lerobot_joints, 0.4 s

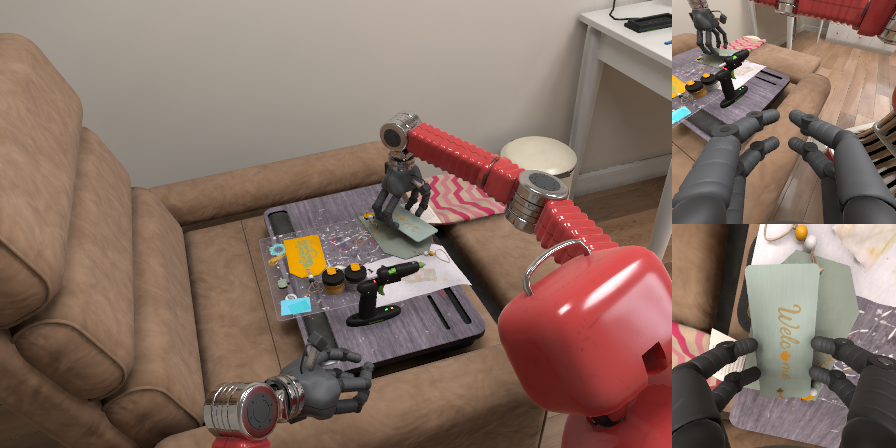R joints 126 50 -77 43 80 -101 -74, 730 -564 104, 0 0 -100, 40 92 0, 54, tips 18 -34 136, 18 36 136, -18 36 136, -18 -35 136. L joints 95 26 -36 106 108 -84 58, 559 -15 229, -23 -84 -50, -96 26 0, 9, tips 18 13 146, 18 -13 147, -18 -13 147, -18 13 147. Torso joints 5. Camera 237 512 990, 43 -67 -60, -87 -49 -7
{"right_j1.pos": 125.5, "right_j2.pos": 49.5, "right_j3.pos": -76.5, "right_j4.pos": 42.8, "right_j5.pos": 79.8, "right_j6.pos": -100.7, "right_j7.pos": -73.9, "right_grip.pos": 43, "right_thumb_x.pos": 18.4, "right_thumb_y.pos": -34.3, "right_thumb_z.pos": 135.9, "right_index_x.pos": 18.4, "right_index_y.pos": 35.8, "right_index_z.pos": 135.8, "right_middle_x.pos": -18.4, "right_middle_y.pos": 35.8, "right_middle_z.pos": 135.8, "right_ring_x.pos": -18.4, "right_ring_y.pos": -34.9, "right_ring_z.pos": 135.7, "left_j1.pos": 94.8, "left_j2.pos": 25.5, "left_j3.pos": -36.1, "left_j4.pos": 105.7, "left_j5.pos": 107.9, "left_j6.pos": -84.4, "left_j7.pos": 57.7, "left_grip.pos": 8, "left_thumb_x.pos": 18.4, "left_thumb_y.pos": 12.7, "left_thumb_z.pos": 146.3, "left_index_x.pos": 18.4, "left_index_y.pos": -12.8, "left_index_z.pos": 147.1, "left_middle_x.pos": -18.4, "left_middle_y.pos": -12.8, "left_middle_z.pos": 147.1, "left_ring_x.pos": -18.4, "left_ring_y.pos": 13.2, "left_ring_z.pos": 147.0, "t1.pos": 4.8}

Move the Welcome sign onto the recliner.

{"right_j1.pos": 126.0, "right_j2.pos": 49.3, "right_j3.pos": -76.4, "right_j4.pos": 42.3, "right_j5.pos": 79.5, "right_j6.pos": -101.2, "right_j7.pos": -74.1, "right_grip.pos": 31, "right_thumb_x.pos": 18.4, "right_thumb_y.pos": -31.4, "right_thumb_z.pos": 135.8, "right_index_x.pos": 18.4, "right_index_y.pos": 28.8, "right_index_z.pos": 134.3, "right_middle_x.pos": -18.4, "right_middle_y.pos": 29.8, "right_middle_z.pos": 135.8, "right_ring_x.pos": -18.4, "right_ring_y.pos": -28.2, "right_ring_z.pos": 134.1, "left_j1.pos": 94.7, "left_j2.pos": 25.6, "left_j3.pos": -36.1, "left_j4.pos": 105.7, "left_j5.pos": 107.9, "left_j6.pos": -84.3, "left_j7.pos": 57.6, "left_grip.pos": 7, "left_thumb_x.pos": 18.4, "left_thumb_y.pos": 12.6, "left_thumb_z.pos": 146.1, "left_index_x.pos": 18.4, "left_index_y.pos": -12.7, "left_index_z.pos": 147.1, "left_middle_x.pos": -18.4, "left_middle_y.pos": -12.7, "left_middle_z.pos": 147.1, "left_ring_x.pos": -18.4, "left_ring_y.pos": 13.1, "left_ring_z.pos": 147.1, "t1.pos": 4.9}
